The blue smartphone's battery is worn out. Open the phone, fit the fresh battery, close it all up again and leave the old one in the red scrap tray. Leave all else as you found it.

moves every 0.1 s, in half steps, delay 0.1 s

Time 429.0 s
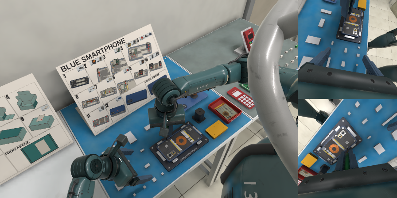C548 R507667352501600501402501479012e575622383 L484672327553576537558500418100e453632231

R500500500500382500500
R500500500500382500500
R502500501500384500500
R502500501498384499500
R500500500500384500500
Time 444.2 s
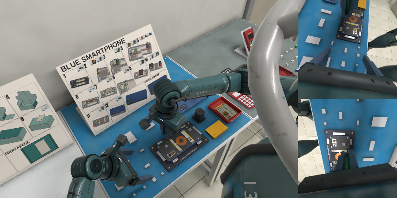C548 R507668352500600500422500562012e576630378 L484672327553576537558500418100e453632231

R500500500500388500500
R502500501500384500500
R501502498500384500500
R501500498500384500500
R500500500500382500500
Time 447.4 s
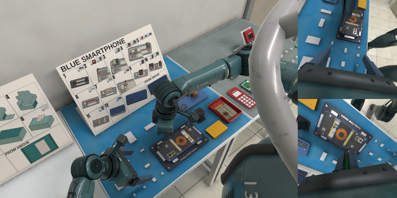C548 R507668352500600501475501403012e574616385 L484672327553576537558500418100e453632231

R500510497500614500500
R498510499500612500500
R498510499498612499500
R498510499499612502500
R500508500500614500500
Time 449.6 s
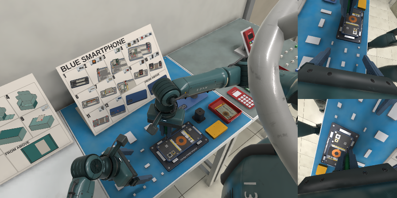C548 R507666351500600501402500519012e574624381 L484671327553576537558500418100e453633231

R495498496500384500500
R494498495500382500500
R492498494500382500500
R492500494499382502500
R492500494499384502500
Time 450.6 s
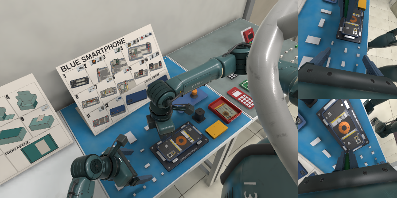C548 R503666349500600500537500407012e569613385 L484672327553576537558500418100e453633231

R491500495500382500500
R491502495500382500500
R490502497500384500500
R493502496498384499500
R494502498500382500500
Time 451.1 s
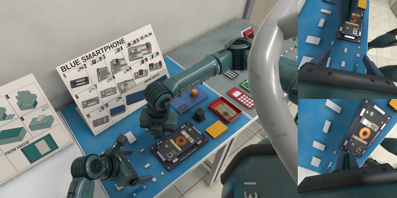C548 R501666348500600500599500488012e565609385 L484672327553576537558500418100e453633231

R496502499500382500500
R496502499500382500500
R497502497500382500500
R498500499500382500500
R500500500500382500500
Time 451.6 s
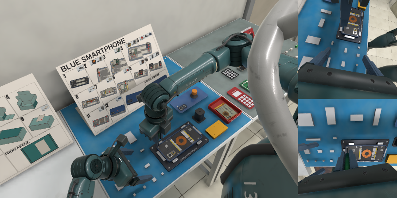C548 R499667347500600500558500581012e563605386 L484672327553576537558500418100e453633231

R500504500500390500500
R501508498501430498500
R501510498501472498500
R498508499
hold
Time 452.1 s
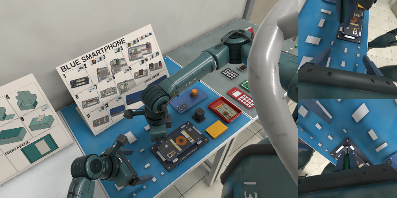C548 R499668347501600501488500599012e562603386 L484672327553576537558500418100e453632231

hold
R500504500499500502500
hold
hold
hold
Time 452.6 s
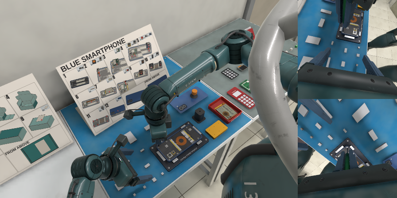C548 R499668347501600500487500599012e562603386 L484672327553576537558500418100e453633231

R498496499
R498492499
R498492499
R500498500
R500506500
R498512499
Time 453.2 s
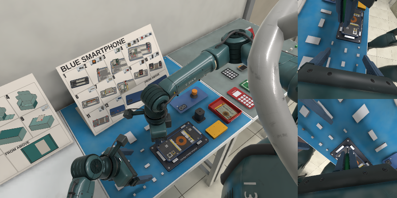C548 R499668347500600500488500599012e562603386 L484672327553576537558500418100e453633231

hold
R501504498
hold
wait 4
R500506500500548500500
R500508500500596500500
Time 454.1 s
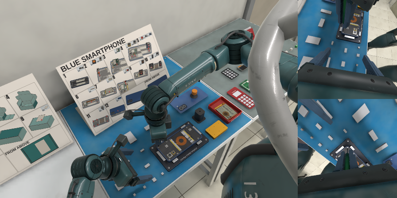C548 R499668347500600500488500599012e562603386 L484672327553576537558500418100e453633231

R502508501500618500500
R503508500499620502500
R503508500499622502500
R503508500500622500500
R503508500498622499500
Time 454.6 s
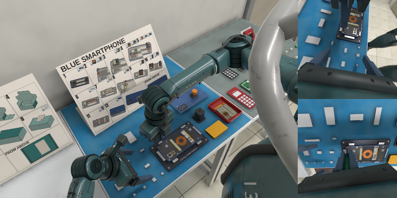C548 R499668347500600501576500565012e563607385 L484672327553577537558500418100e453633231

R503508500498622499500
R503508500499620502500
R503508500500620500500
R501508498500622500500
R501508498500622500500
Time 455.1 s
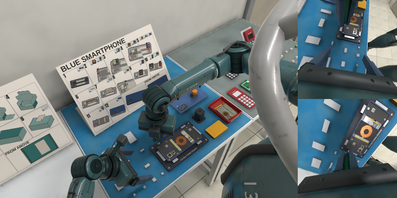C548 R500668347500600500593500464012e565612384 L484671327553576537558500418100e453633231

R501508498500622500500
R501508498499622502500
R500508497499622502500
R500508497500620500500
R498508499500620500500
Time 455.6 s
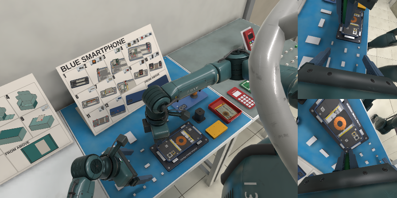C548 R500668347500600500511500401012e566618382 L484671327553577537558500418100e453633231

R498508499500622500500
R498508499499622502500
R498508499499622502500
R497508500500622500500
R497508500500622500500e502520488
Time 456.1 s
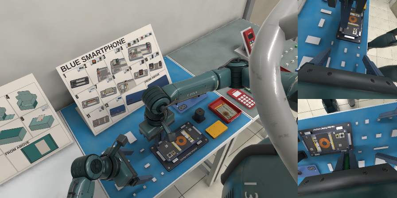C548 R500668346500600500417500444012e566625379 L484671327553577537558500418100e453633231

R497508500500622500500e503506497
R499508502502618501500e502510494
R499508502500602500500
R500508500500580500500
R500508500500546500500
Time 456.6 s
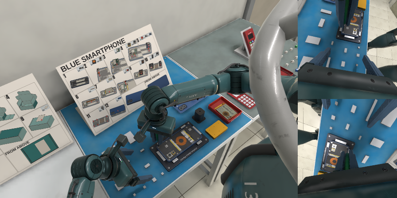C548 R499668346501600500413501549012e566629376 L484671327553576537558500418100e453633231

R500508500502518501500
hold
hold
R500498500
R500490500499492502500
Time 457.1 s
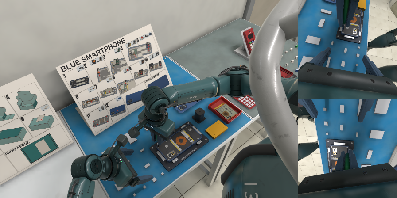C548 R499668346500600501420500560012e566630375 L484671327553576537558500418100e453633231

R501488498499452502500
R503490497498408499500e495454527
R505496497501386498500e496448530
R507496495500382500500
R511498491498380499500
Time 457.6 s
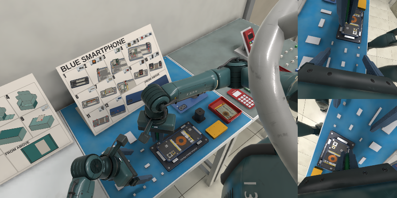C548 R499666346500600501400500509012e566623380 L484671327553576537558500418100e453632231

R509496489498380499500
R510498488500382500500
R510498488500382500500
R512498486500380500500
R512498486500380500500
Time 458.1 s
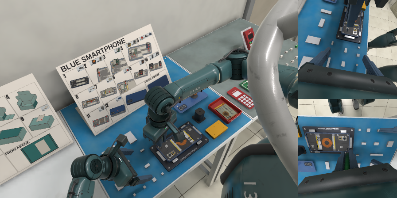C548 R502666343500600501445501417012e566616383 L484671327553576537558500418100e453633231

R513500485498380499500
R510500485498380499500
R510500485500382500500
R510500488500382500500
R510502488498380499500
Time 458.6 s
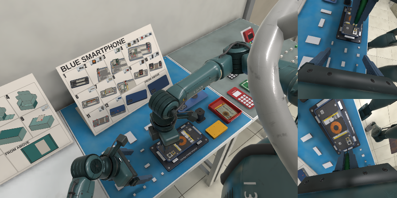C548 R506666339500600501558500418012e565611385 L484672327553576537558500418100e453633231

R510502488498380499500
R507502488499382502500
R506502490500382500500
R506502490500380500500
R503504490500380500500
